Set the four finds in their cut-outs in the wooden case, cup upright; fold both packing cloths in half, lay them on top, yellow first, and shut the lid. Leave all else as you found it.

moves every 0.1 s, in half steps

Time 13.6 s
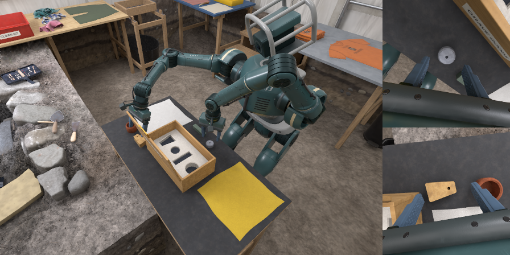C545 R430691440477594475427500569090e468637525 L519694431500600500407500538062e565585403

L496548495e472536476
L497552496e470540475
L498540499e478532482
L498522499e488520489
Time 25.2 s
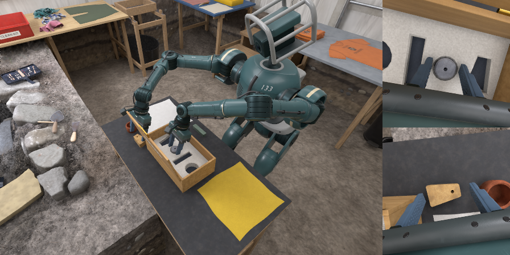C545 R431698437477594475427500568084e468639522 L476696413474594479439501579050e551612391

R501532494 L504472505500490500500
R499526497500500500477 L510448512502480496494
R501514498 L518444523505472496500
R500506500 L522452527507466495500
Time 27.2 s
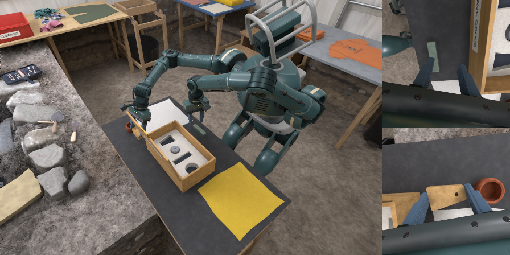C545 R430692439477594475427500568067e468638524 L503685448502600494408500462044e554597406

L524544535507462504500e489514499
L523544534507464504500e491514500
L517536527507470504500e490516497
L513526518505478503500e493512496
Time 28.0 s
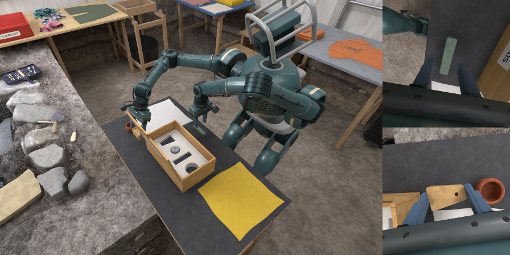C545 R430692439477594475427500568067e468638524 L507694455500600500422500438044e551601406

R504486500500490500500
R509470500500480500500
R513454500500472500500e503480508
R518446500500466500500
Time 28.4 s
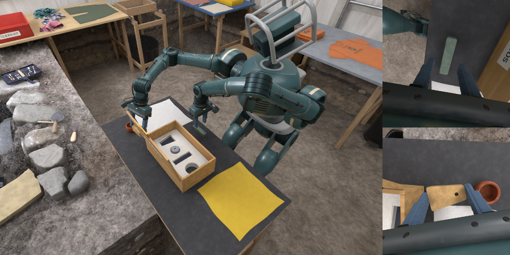C545 R432685439481594471417500555067e468636526 L507694455500600500422500438044e551601406

R522444496500462500500
R526448493500462500500 L500500500
R531450489500464500500
R536454487500464500500
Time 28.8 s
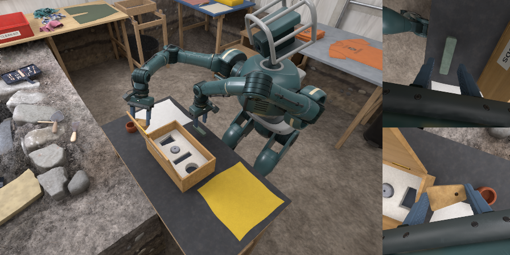C545 R438674437490594467405500530067e469633526 L507694455500600500422500438044e551601406

R540462485500462500500
R541468483500462500500
R544476480500464500500
R547482479500464500500e499486484
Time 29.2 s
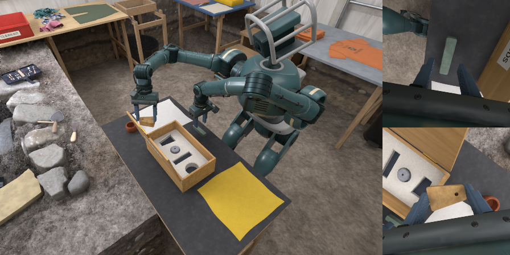C545 R448668433499594466400500503067e469631524 L507694455500600500422500438044e551601406

R550494478500464500500
R549504480500464500500
R548514482501462498500
R545522483500462500500
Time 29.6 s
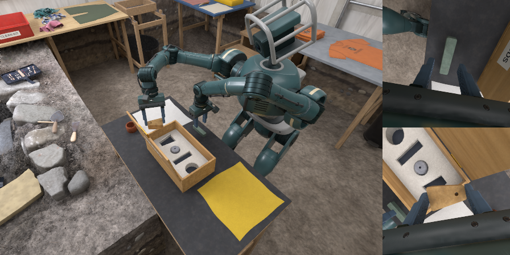C545 R458669429509594467403500475067e468631521 L507694455500600500422500438044e551601406

R541534485500464500500
R539542491500464500500
R533552497500464500500
R527556500500464500500
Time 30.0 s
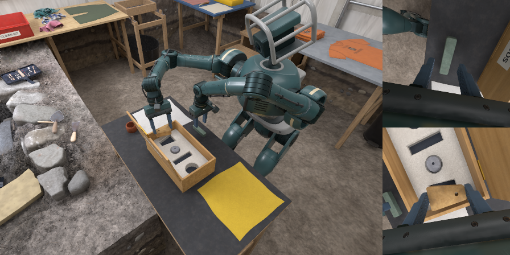C545 R466679428517594470413500450067e467636518 L507694455500600500422500438044e551601406

R519550503500470500500
R512538504500480500500
R505520503500490500500
hold
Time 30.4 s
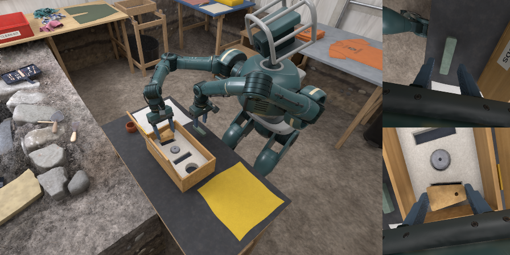C545 R468686428521594473421500439067e467640518 L507694455500600500422500438044e551601406

hold
hold
R501514498e500500500
R504528497500498500500e500504500
R504532497
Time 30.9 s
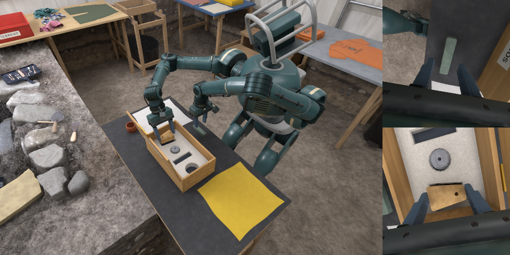C545 R468689428521594473421500439067e467640518 L507694455500600500422500438044e551601406

R503526499
R500524500
R499522502
R499514502
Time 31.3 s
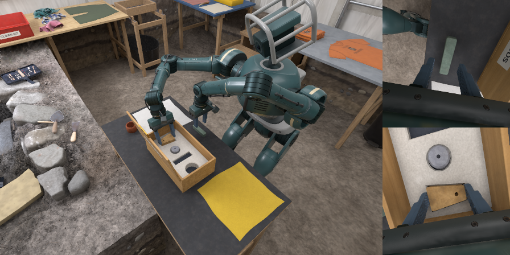C545 R469694428521594473421500439067e467642517 L507694455500600500422500438044e551601406

R500504500
hold
hold
R500502500500500500511 L499516497500498500494e493516492
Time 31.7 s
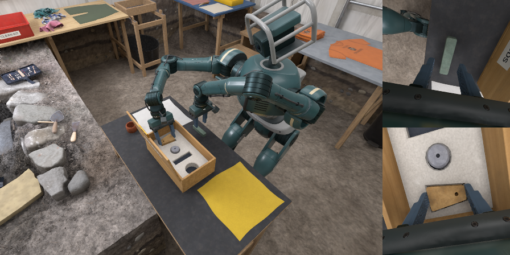C545 R469695428521594473421500439068e467643517 L507695455500600500422500438044e551601406

L497534496e486532484
R500500500 L497540496502498501500e483540480
R500494500 L496536498e485540481
R497472501 L498532499e487536486
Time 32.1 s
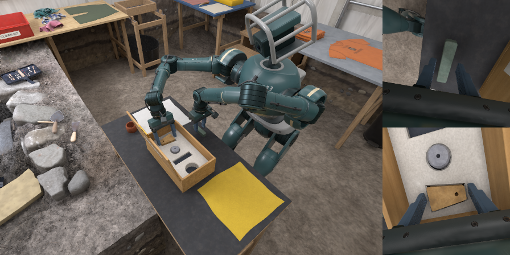C545 R469694428522594473421500439078e467643517 L507703454500600500422500437038e548609402

R492448503502500501500 L500526500500500500477e490526493
R476428512506500505500 L500514500e495514497
R456422524510500507500 Le498504499
R431440538513500509500
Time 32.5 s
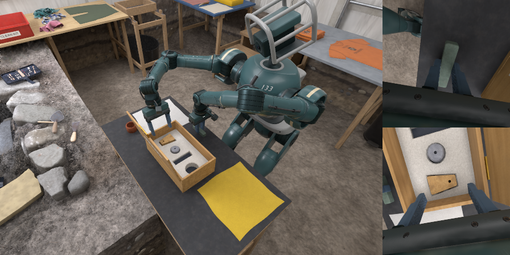C545 R461679431518596478421500439078e467636517 L507705454500600500422500437022e546613401

R414468548516500513500 L500500500
R408496556516500513500
R407514558514500512500e500496504 L500500500500500500490
R407528558514500512500e502498505
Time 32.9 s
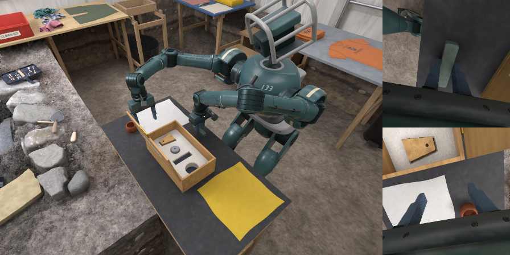C545 R442679443509599489421500439078e468634518 L507705454500600500422500437021e546613401

R408532556514500512500e498502495
R409536554512500511500e500508496
R414536552511500510500e498506490 L500496500
R429532542511500508500 L500476500
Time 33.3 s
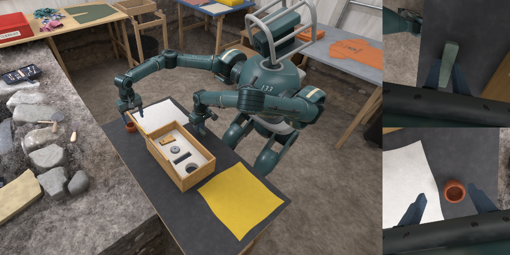C545 R423686455502600498421500439078e467635517 L507705454500600500422500437021e547613401

R449522530508500506500 L500454500
R474512516 L502448501
L500454500
L500472500
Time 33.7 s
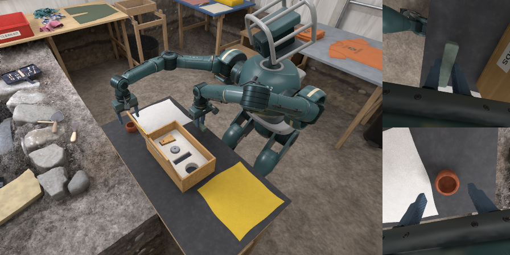C545 R418689458500600500421500439078e467636515 L507695454500600501422500437021e549608400

hold
hold
L500500500
L499496497499502502500
L496482487499510502500
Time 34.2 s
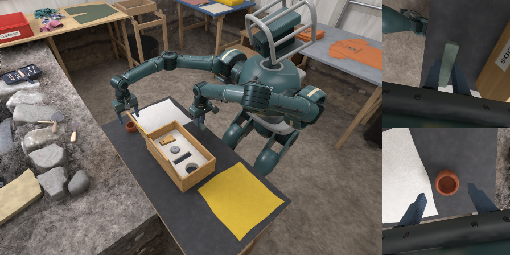C545 R418689458500600500421500439078e467636515 L507694454500600500422500437021e550608400

L491466475500520500500
L485454463500530500500
L482450457500536500500
L479450453498538499500
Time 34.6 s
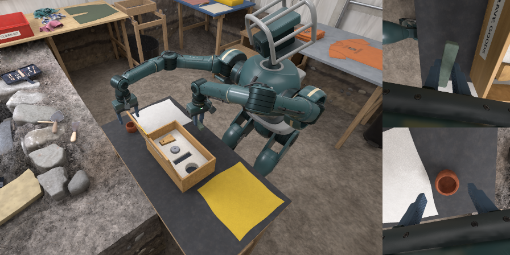C545 R418689458500600500421500439078e467636515 L504685447500600500411500454021e553606393

L477454452498538499500
L476460451499538502500
L477464450499538502500
L477470450500538500500
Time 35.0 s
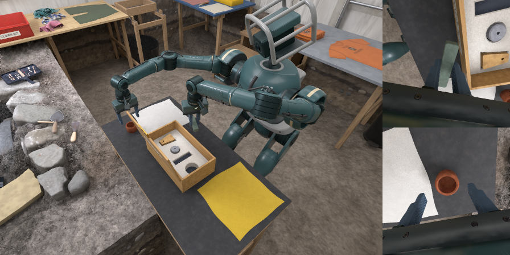C545 R418689458500600500421500439078e467636515 L500677438500600500403500478021e555607388

L477474450500538500500
L477482450497538501500
L475488449497538501500e503508486
L476496451500538500500e502510488
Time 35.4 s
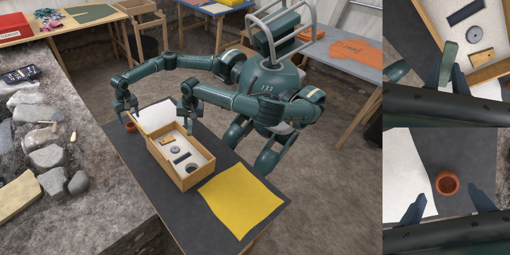C545 R418688458500600500421500439078e467635515 L494672426500600500400500509021e556609384

L478502450500538500500
L480508451499540502500
L481514454499540502500
L484522458498538499500
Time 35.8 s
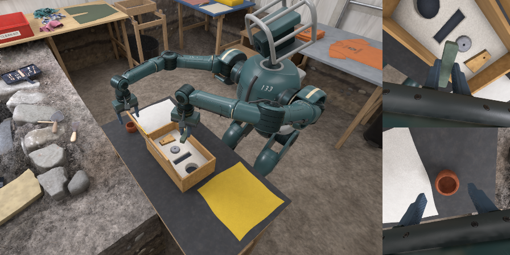C545 R418689458500600500421500439078e467636515 L490674416499600501407499538021e557613380

L485526460498538499500
L487530464500538500500
L492534464499538502500
L494540468499538502500
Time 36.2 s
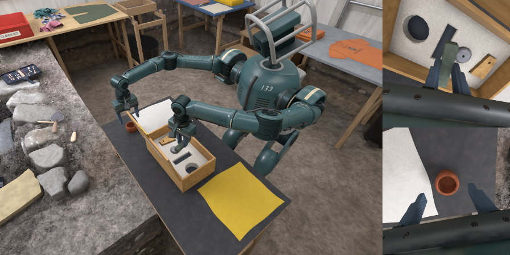C545 R418689458500600500421500439078e467635515 L487681408500600500421500562021e556619377

L496540473500536500500
L498534478500530500500
L498524486500522500500
L501512494500512500500
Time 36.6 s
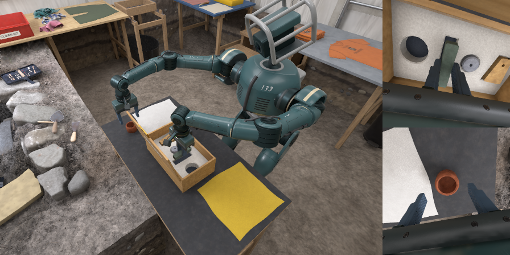C545 R418689458500600500421500439078e467635515 L486688403500600501437499578021e557624375

hold
hold
hold
L499514502497500501500
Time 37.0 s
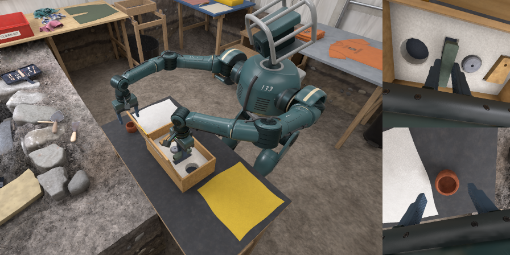C545 R418689458500600500421500439078e467635515 L486689403500600501439499579021e557625375

L499528502
L501530503
L502524501
L500520500
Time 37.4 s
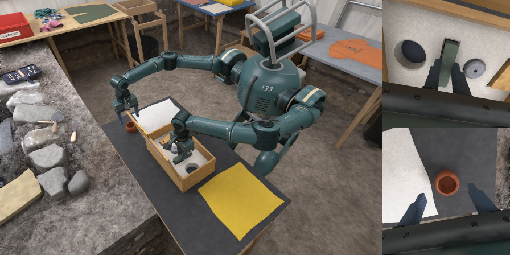C545 R418689458500600500421500439078e467635515 L487695403499600499439500579021e556627375

L500518500
L499512502
hold
hold
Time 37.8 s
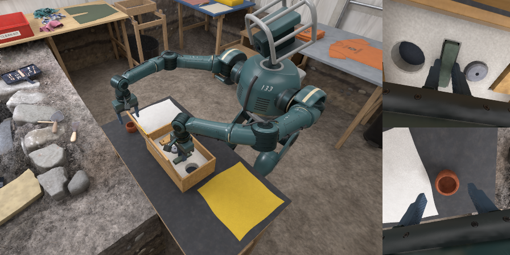C545 R418688458500600500421500439078e467635515 L487697403500600500439500579021e556629375

R498518499502500501493 L500500500500500500511
R496534498
R498540499500502500500
R498536499 L501496498
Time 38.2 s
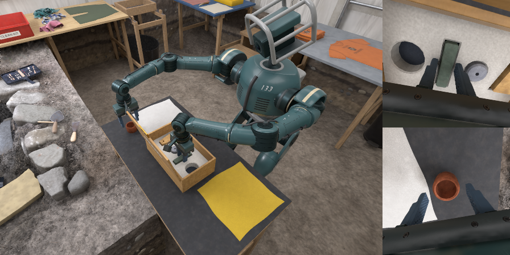C545 R418695457500600500421500439071e467638514 L487697403500600500439500579032e556629375

R500532500 L505474496500494500500
R501526498500500500477 L514452489500486500530
R500514500 L533442475500476500500e536456474
L553444460500470500500
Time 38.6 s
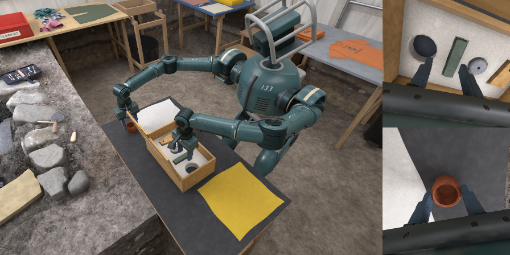C545 R418700457500600500421500439053e467640514 L491687399500600499429500571055e560623372

R500500500 L561450453500464500500
R500500500500500500493 L562456454500462500500
L562460454500462500500
L563464452501462498500
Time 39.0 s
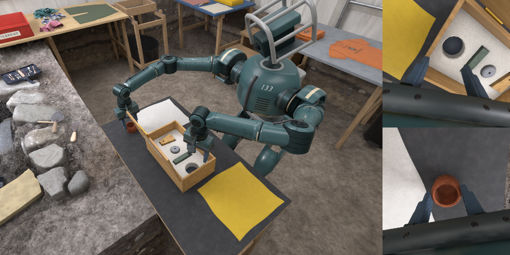C545 R418700457500600500421500439052e467640514 L505678389499600499413500548062e573616362

L564470450501462498500
L565476448502462501500e572482470
L565480448500462500500e575484473
R500496500 L566482446501462498500e573490477
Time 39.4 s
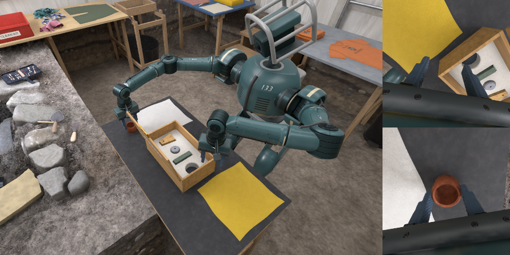C545 R418700457500600500421500439052e467640514 L519672378500600499402500522062e589612355

R500476500 L567488445501462498500e575496478
R501454498 L567490445500462500500
R501446498 L567494445500462500500
R500454500 L567498445500464500500
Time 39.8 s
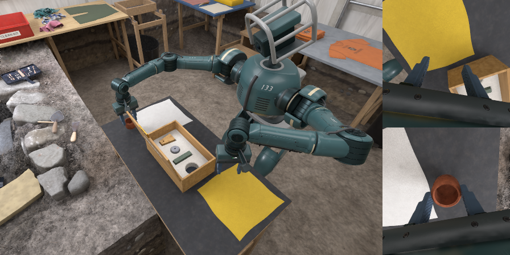C545 R418691457500600500421500439052e467637514 L533671366500600500400500493062e605612351

R500474500 L568502443500462500500
R500490500 L568504443500462500500
L567506445500462500500e571516498
L567508445501462498500e569516502
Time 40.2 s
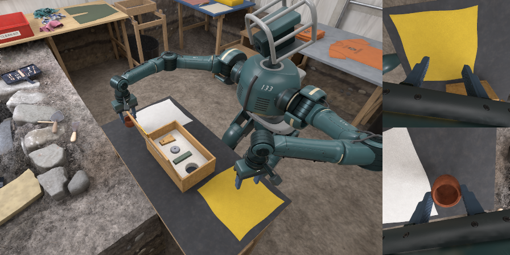C545 R418689457500600500421500439052e467636514 L547672354499600500406499466062e622616349

L567510445500462500500e566524503
L564510446500464500500e562528503
L552508457500470500500e547522504
L535506471500478500500
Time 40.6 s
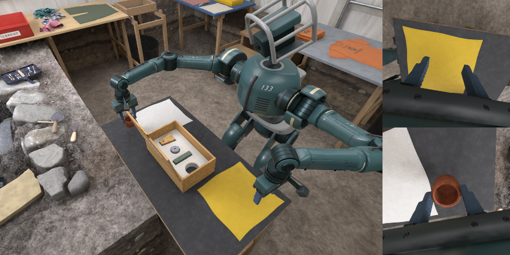C545 R418689457500600500421500439052e467636514 L560673343499600500417499444062e635622350

L516504486
L505502496
hold
L500500500
R504496497
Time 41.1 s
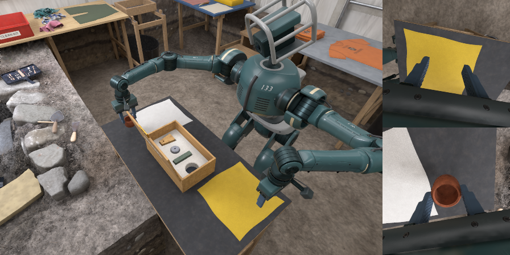C545 R418689457500600500421500439052e467636514 L561674342500600500419499442062e637623350

R520482492
R539464482 L500500500500498500500
R558450471
R569444462e504470505
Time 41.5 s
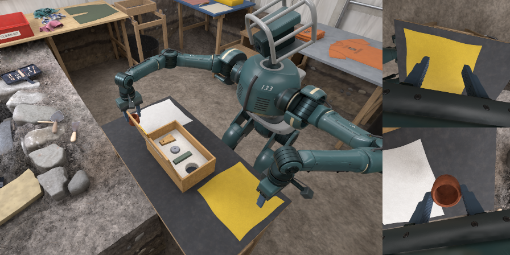C545 R427681452500600500421500439052e467634516 L561674342500600500419500441062e637623350

R578448455
R579454448
R581464443
R581474439
